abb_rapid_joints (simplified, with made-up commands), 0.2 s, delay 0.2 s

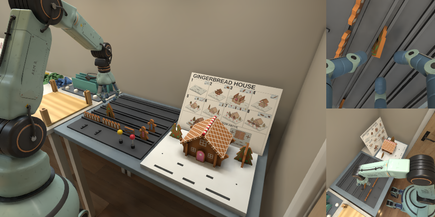R joints -8 16 103 -2 52 16, 450 59 134, 0 0 -100, 99 -13 0, 43, tips 0 -30 147, 26 15 146, -26 15 146. Torso joints 226. Base. Camera -267 -554 573, 81 33 -49, 39 -92 1
MoveAbsJ [-7.5,15.8,102.9,-1.9,51.8,15.9], v10, fine, tool0;
g_MoveTo 43.2;
Set_thumb [0.0,-29.9,146.6];
Set_index [25.6,14.6,146.4];
Set_middle [-25.5,14.5,146.4];
Set_torso [225.9];
Set_base [0.0,0.0,0.0];

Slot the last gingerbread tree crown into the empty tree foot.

MoveAbsJ [-7.5,18.0,104.6,-2.0,47.9,16.1], v100, fine, tool0;
g_MoveTo 12.1;
Set_thumb [0.0,-11.8,146.8];
Set_index [10.2,6.0,146.6];
Set_middle [-10.1,6.0,146.7];
Set_base [-0.1,0.2,0.0];
